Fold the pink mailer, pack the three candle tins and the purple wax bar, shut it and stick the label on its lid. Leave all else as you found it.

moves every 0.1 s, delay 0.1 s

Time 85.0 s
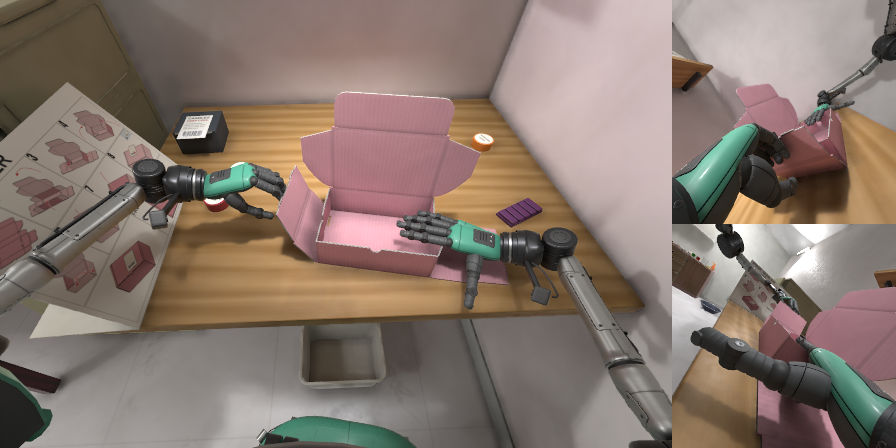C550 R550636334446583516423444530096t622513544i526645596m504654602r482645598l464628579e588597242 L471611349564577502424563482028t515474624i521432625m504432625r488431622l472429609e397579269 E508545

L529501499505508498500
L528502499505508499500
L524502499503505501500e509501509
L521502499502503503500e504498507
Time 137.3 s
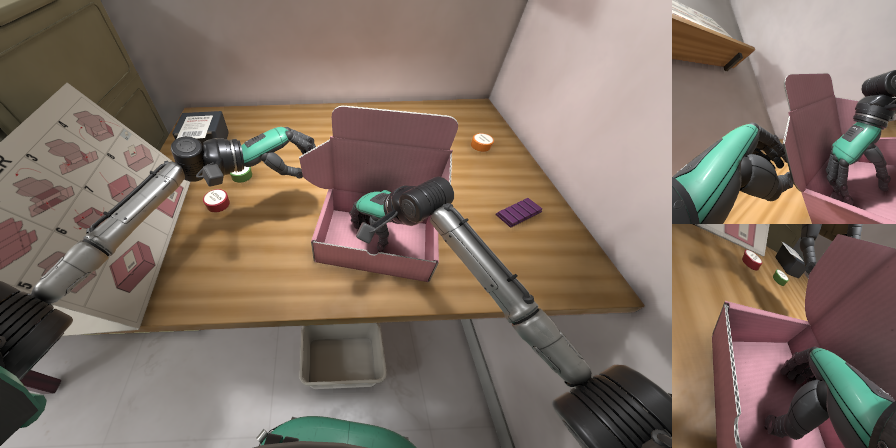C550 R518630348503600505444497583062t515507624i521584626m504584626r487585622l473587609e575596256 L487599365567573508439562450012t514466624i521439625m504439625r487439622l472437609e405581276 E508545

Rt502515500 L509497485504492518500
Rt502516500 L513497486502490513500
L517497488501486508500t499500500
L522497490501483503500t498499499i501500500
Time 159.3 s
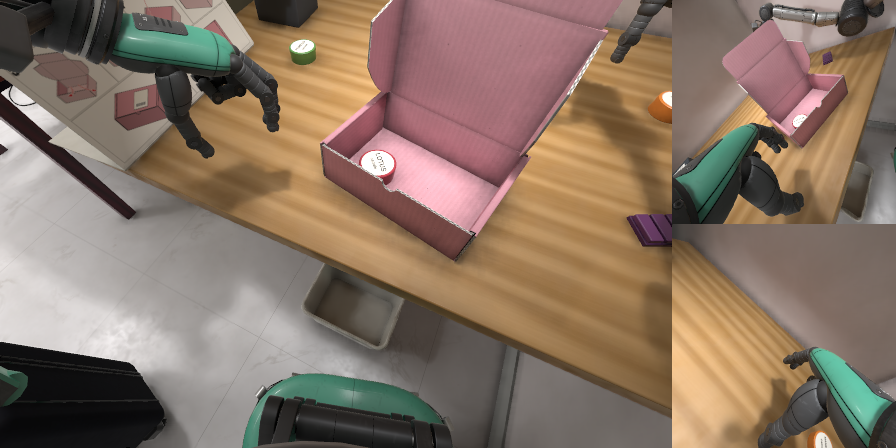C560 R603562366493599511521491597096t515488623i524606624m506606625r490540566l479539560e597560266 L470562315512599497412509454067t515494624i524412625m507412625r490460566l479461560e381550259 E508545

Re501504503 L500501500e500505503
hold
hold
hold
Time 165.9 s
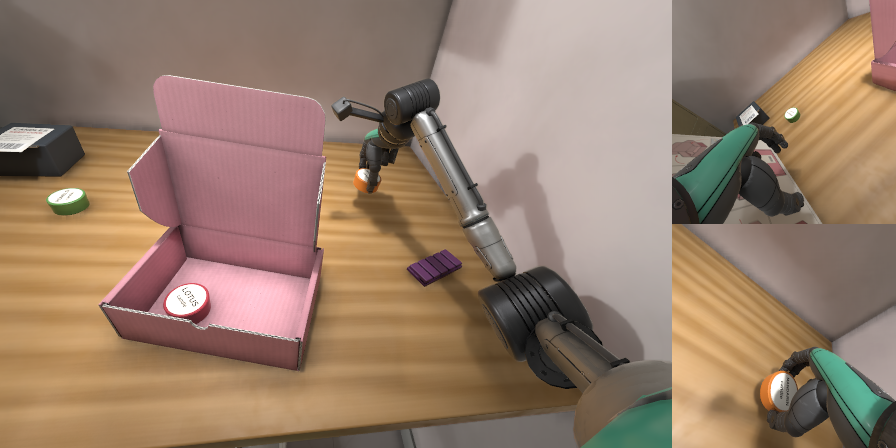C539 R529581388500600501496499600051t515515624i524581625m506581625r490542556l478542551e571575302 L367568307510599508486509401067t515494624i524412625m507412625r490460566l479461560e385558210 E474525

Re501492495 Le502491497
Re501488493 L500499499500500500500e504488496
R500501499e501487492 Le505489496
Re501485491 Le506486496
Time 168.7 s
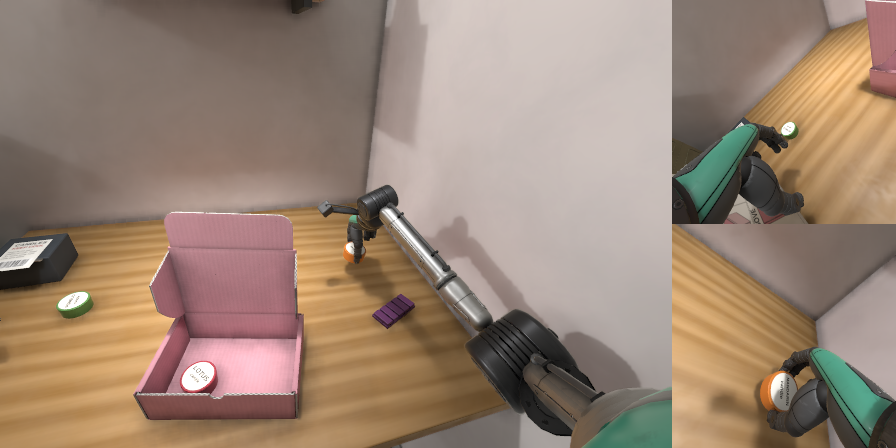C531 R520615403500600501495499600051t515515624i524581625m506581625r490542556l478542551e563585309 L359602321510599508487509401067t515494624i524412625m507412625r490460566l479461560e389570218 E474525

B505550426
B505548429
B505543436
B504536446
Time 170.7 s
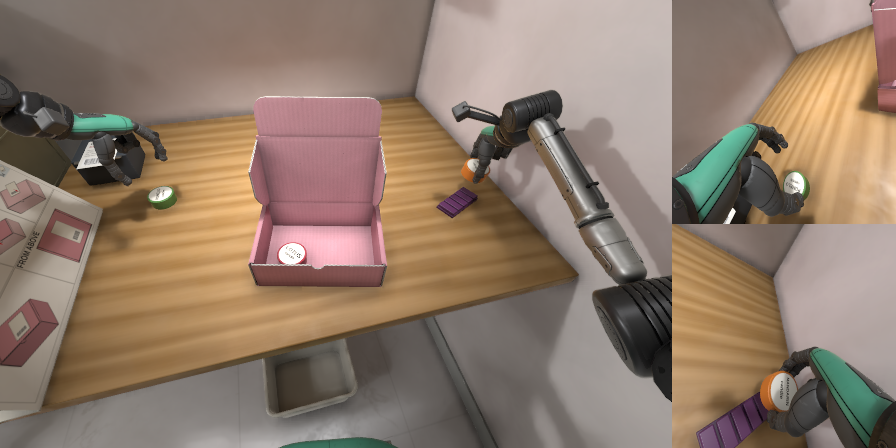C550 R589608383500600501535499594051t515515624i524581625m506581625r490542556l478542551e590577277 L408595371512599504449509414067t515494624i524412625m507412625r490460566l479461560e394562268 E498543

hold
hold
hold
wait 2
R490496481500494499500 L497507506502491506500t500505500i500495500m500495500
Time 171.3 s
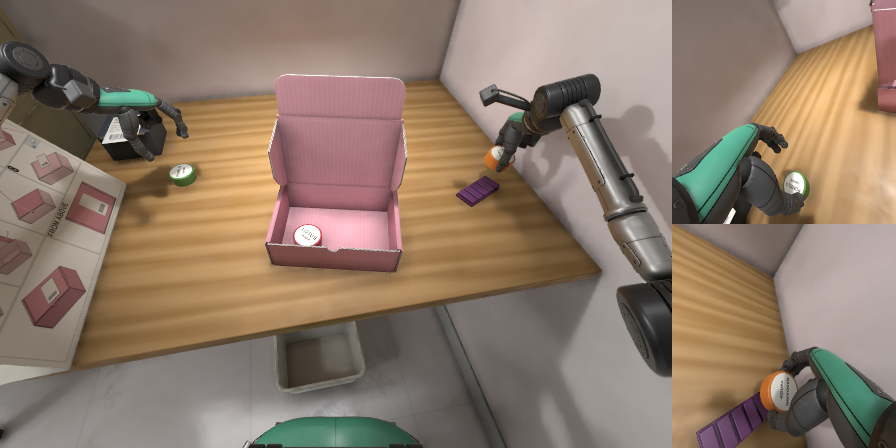C552 R595607380500600501538499592051t515515624i524581625m506581625r490542556l478542551e591577274 L414594375512599503446509416067t515494624i524412625m507412625r490460566l479461560e396562272 E500544

R480492462499488499500 L493515512504482511500t500511500i500489500m500490500
R476490453499485499500 L492519514506479513500t500513500i500487500m500488500
R476489453499484499500 L492521514506480513500
R475491453498484499500 L495532512505484511500
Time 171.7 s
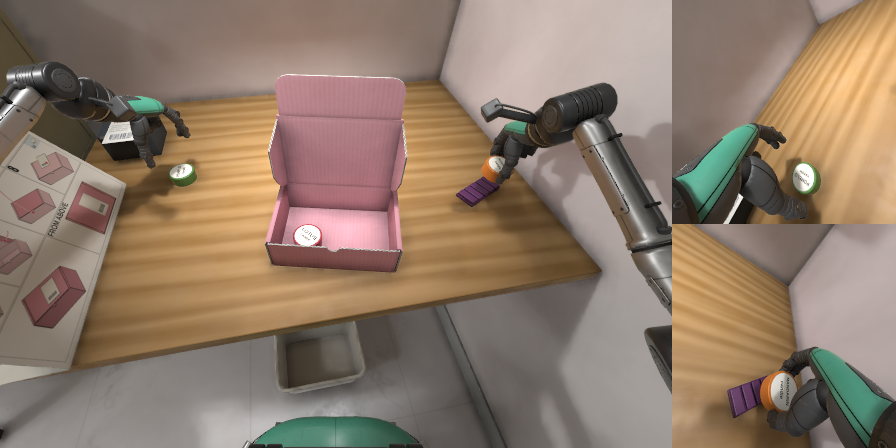C552 R588605368502600501525499597051t515515624i524581625m506581625r490542556l478542551e597581264 L411599379499600509463508408088t515505624i524401625m507402626r490460566l479461560e395563270 E500544

R475491454498484499500 L497539509503488508500
R475491454498484499500 L498529504502494504500
R475490453498485498500
R475490453498485498500
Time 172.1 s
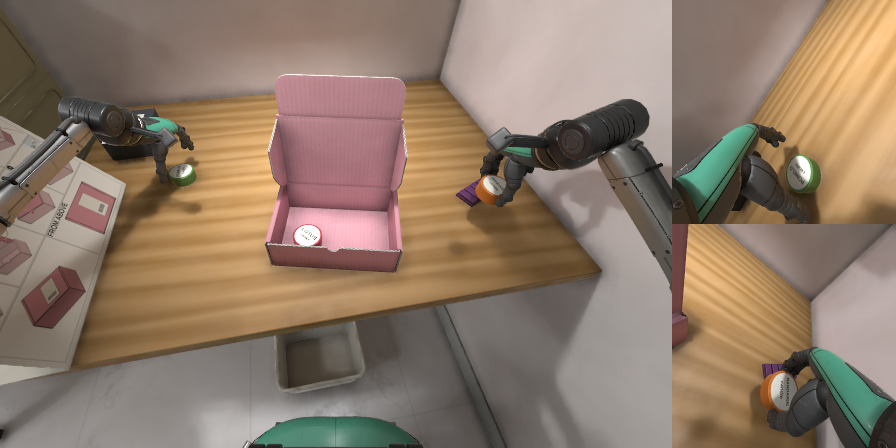C552 R576600346504600500500500600051t515515624i524581625m506581625r490542556l478542551e604583250 L409612383486598512478509403095t515508624i524398625m507399625r490460566l479461560e398568270 E500544

R475490453498484499500
R474491454498484499500
R472491457498484499500
R464493468498484499500
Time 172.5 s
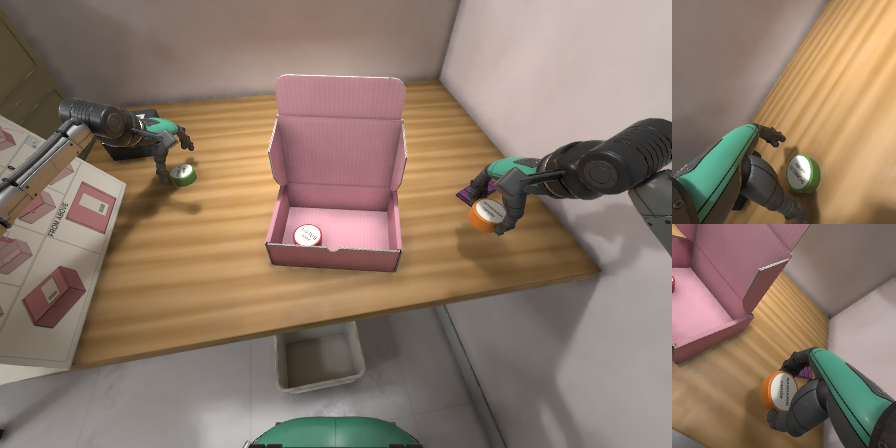C552 R565597327507600500478502598051t515515624i524581625m506581625r490542556l478542551e610582240 L409612383486598513478509403095t515508624i524398625m507399625r490460566l479461560e397568270 E500544

R455495480498483499500 L500500500
R449497492498483499500
R448499499498484499500
R447499502499485499500
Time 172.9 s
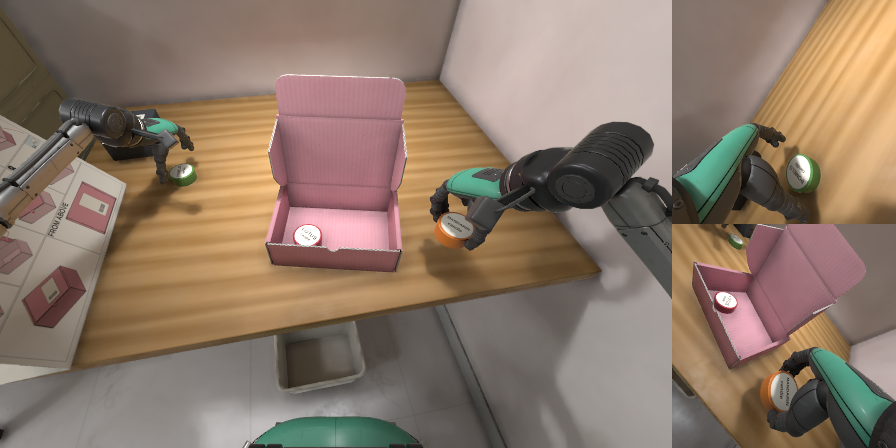C552 R546595320509600500455505589051t515515624i524581625m506581625r490542556l478542551e608583244 L409612383486598513478509403095t515508624i524398625m507399625r490460566l479461560e397568270 E500544

R447499502499485499500
R447499502499485499500
R449499504499485499500
R459502515500487500500
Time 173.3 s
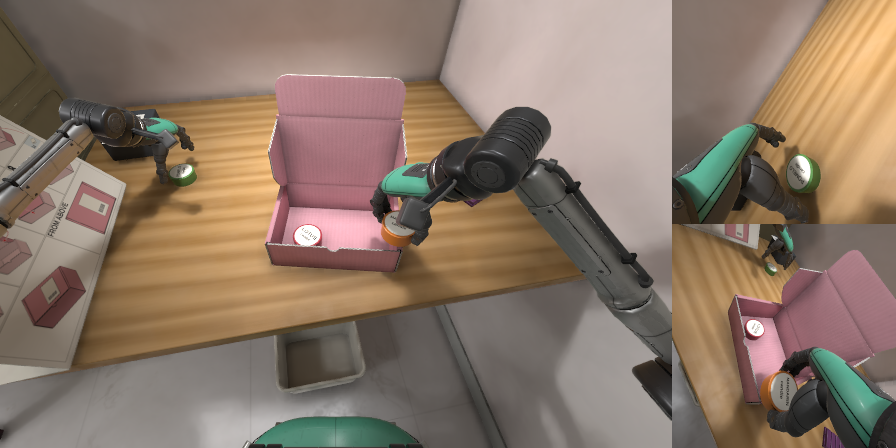C552 R524595321512599500437508577051t515515624i524581625m506581625r490542556l478542551e596586259 L409612383486598513478509403095t515508624i524398625m507399625r490460566l479461560e397568270 E500544

R471507526500490500500
R487522526
R499537520
R504548511
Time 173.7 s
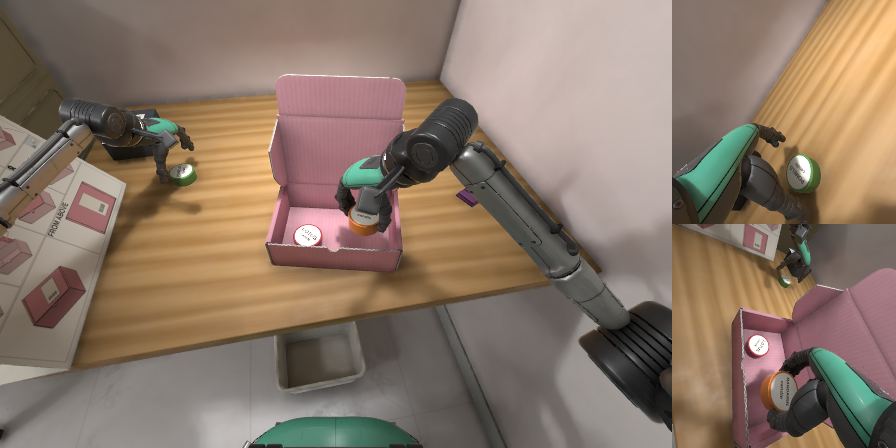C552 R514601330513599500428509569051t515515624i524581625m506581625r490542556l478542551e586586268 L409613383486598513478509403095t515508624i524398625m507399625r490460566l479461560e398568270 E500544

R503549504
R502539500
R501524499
R501511500
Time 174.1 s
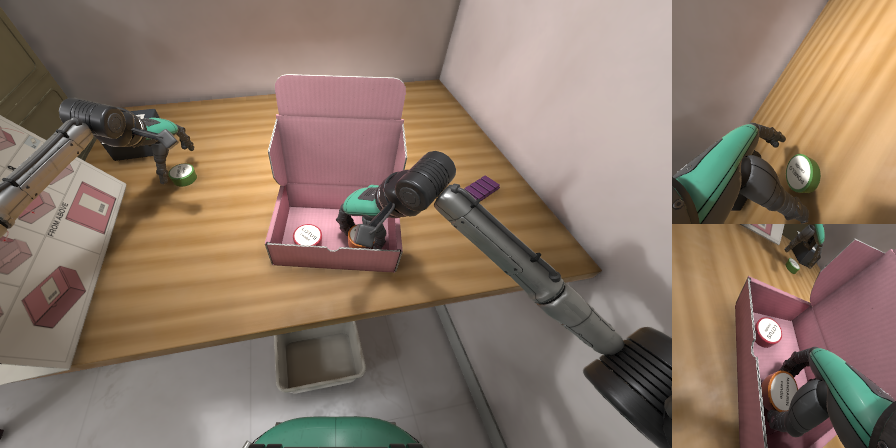C552 R515619332512599501429509570051t515515624i524581625m506581625r490542556l478542551e586590262 L409612383486598513478509403095t515508624i524398625m507399625r490460566l479461560e398568270 E500544

hold
hold
R500499499
Rt500511498i500495500m500493498r500501500 L500502500t500497500i500503500m500502500
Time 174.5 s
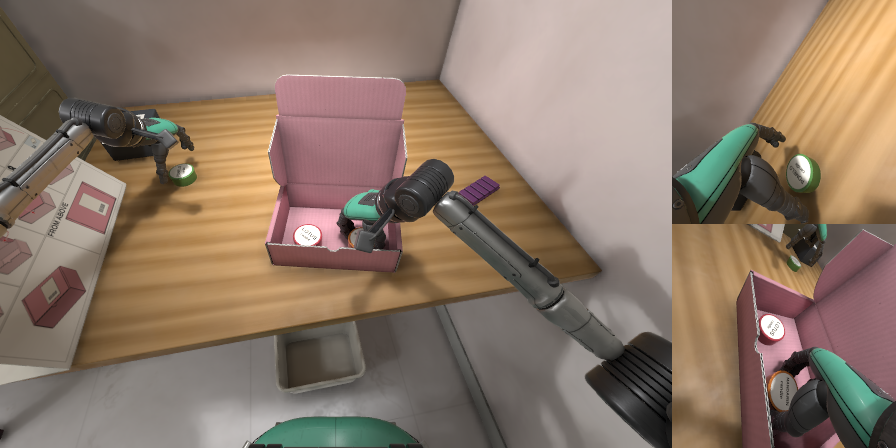C552 R515621332512599501429508570051t515515624i524581625m506581625r490542556l478542551e587591261 L409612383486598513478509403095t515508624i524398625m507399625r490460566l479461560e398568270 E500544

Rt500504500i500498500m500498500 L499512501t500491500i500509500m500508500
R500496500t500499500i500501500m500501500r500499500 L498522502t500488500i500512500m500512500
R500486500t500499500r500499500 L499523502t500489500i500511500m500512500
R500473500t500499500i500502500m500502500 L500516500t500488500i500511500m500512500
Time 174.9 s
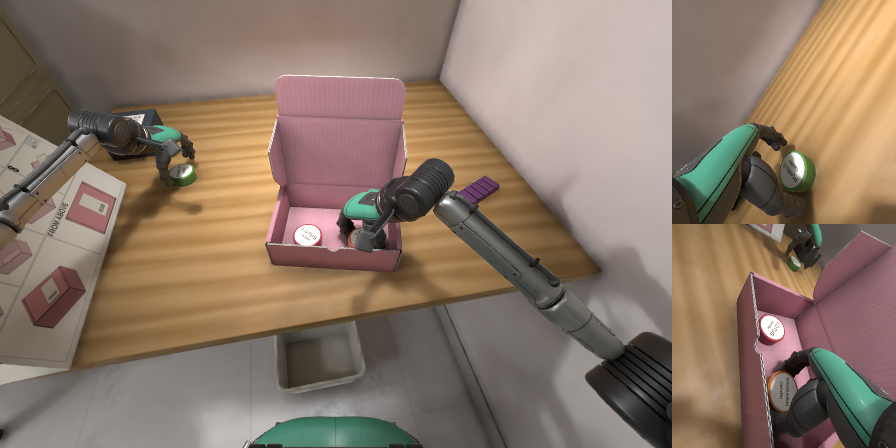C552 R515620332512599501429508570053t515513624i524582625m506581626r490542556l478542551e587591261 L408617383486598512478509403078t515500624i524407626m507407625r490460566l479461560e399569271 E500544

R500460500t500498500i500503500m500503500 L500508499t500487500i500511500m500512500
R500455500t500494500i500506500m500506500r500499502l500499502 Lt500488500i500511500m500512500
R500469500t500494500i500504500r500499504l500499503 L500500500t500490500i500512500m500512500
R500488500l501497504 Lt500498500i500501500m500501500
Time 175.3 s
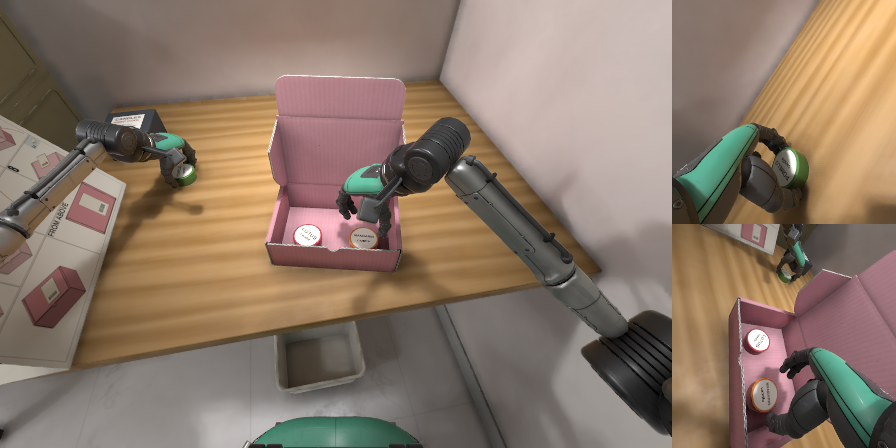C552 R515606332512599501429508570060t515510624i524586625m506585626r490541557l478541551e586588266 L408622383486598513478509403053t515488625i524420626m507420626r490460566l479461560e400571271 E500544

Rr500499506l501499505 Lt501491499i499501499m500501498r500500498l500500498
Lt501484498i499503499m499503498r500500497
R500498497t500498500i500502500m500502500r500500504l500500503 L500498500i499506499m499506498r500500497l501500497
R498489482t500494500i500506500m500506500r500500502 L500490500t501485498i499509499m500509498r500500497
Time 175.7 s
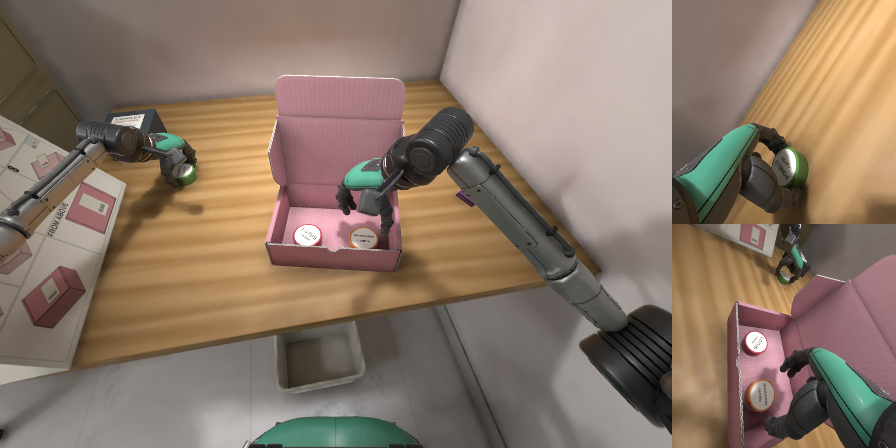C552 R515603332512599501429508570066t515506624i524588625m506588626r490540563l479539557e586587267 L408622383486598512478509403052t515487624i524419625m506420625r490460564l479461558e400571271 E500544

R499480467r500500502l500500502 L500478500i499510499r500500497l501499497
R513481463500500501500 L501463498r500500497
R531488468500501501500 L504453493500501500500i499509499r500500497l500500498
R546494479500502501500 L513460480500503500500r500499497l500500498
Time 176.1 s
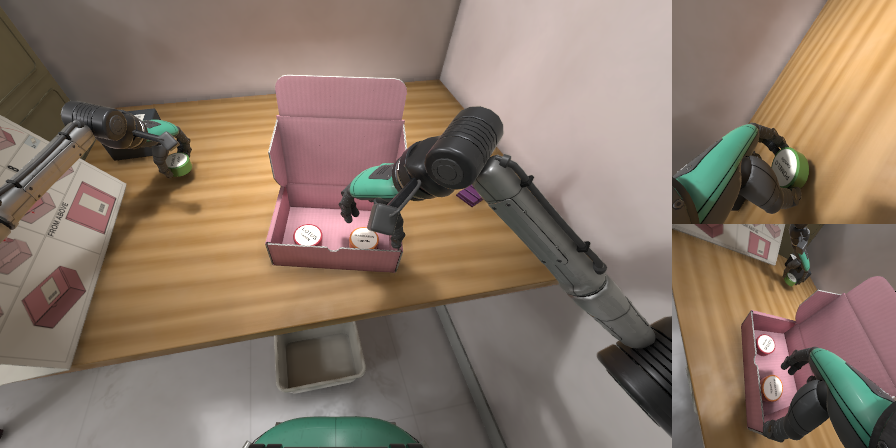C552 R518596320511599501429507570078t515501624i524593625m506594626r490540566l478539559e590587264 L409611383486598513478509403051t515487624i524420625m506421625r490460560l479460555e398569270 E500544

R553498489499503502500 L521474466500503500500e476493476
R555500495499503502500 L526487457499503500500e475494470
R555500499500503501500 L528492454499502500500r500499498l500499498
R553501507500503501500e525485468 L529494454499502500500
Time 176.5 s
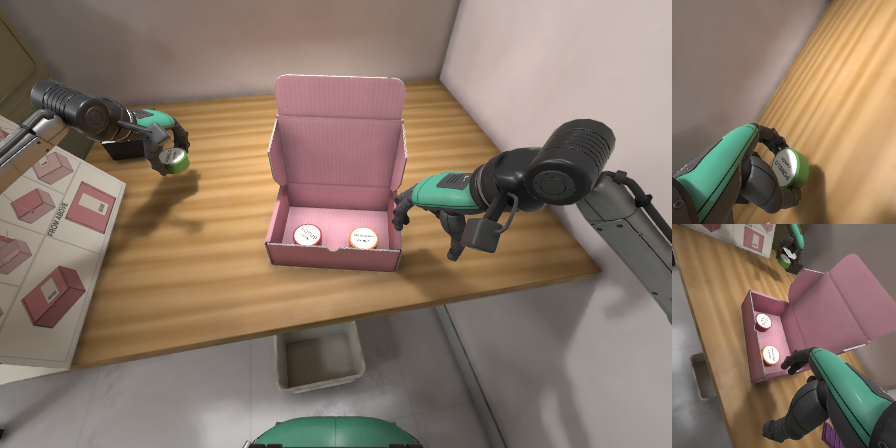C552 R539595315509600501432505573078t515500624i524594625m506594626r490540566l478539560e606583249 L417601369486598514474510404051t515487624i524421625m506421625r490459558l479460553e389565262 E500544

R550502516500503502500e515489478 L529495454499503500500
R542505529500503502500 L529495454r499499499l500499499
R534506541500503501500 L529495454499502499500
R528507547500503501500 L528495454499503499500
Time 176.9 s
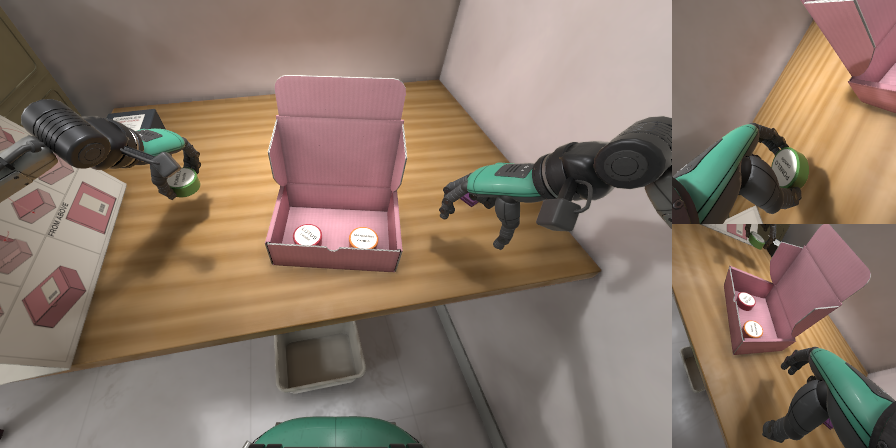C552 R559596324506600501435503576078t515500624i524594625m506594626r490540566l478539560e613578240 L429598349486598514471509405051t515487624i524421625m506421625r490458556l478459551e382562251 E500544

R526507548500503501500 L528495454
R526507548501503501500 L529495454499502500500
R526507548501503502500 L532495456500503500500
R526507548501503502500 L539496465500503500500
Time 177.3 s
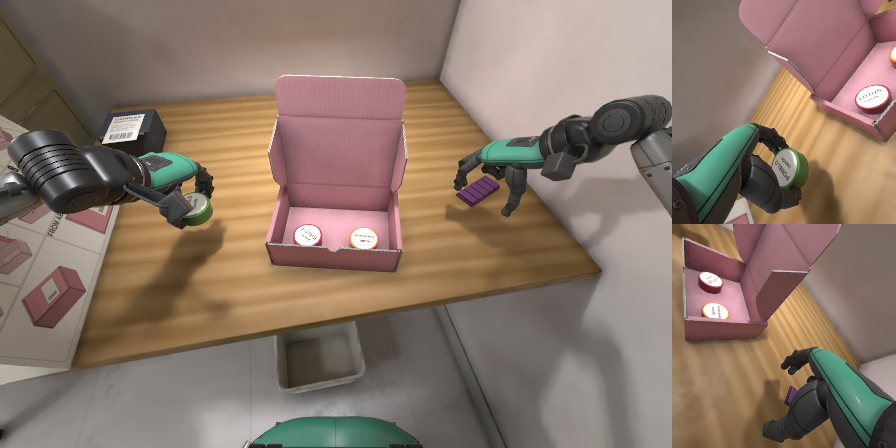C552 R570599344504600500438502578078t515500624i524594625m506594626r490540566l478539560e610578250 L441596330487598514468509406051t515487624i524421625m506422625r490458556l478458551e377556243 E500544

R525508548501503501500 L546498476499502499500
R525511548501503501500 L551499486499502499500
R523516545501502501500 L553499492499503500500
R516530531 L554499495e540535539
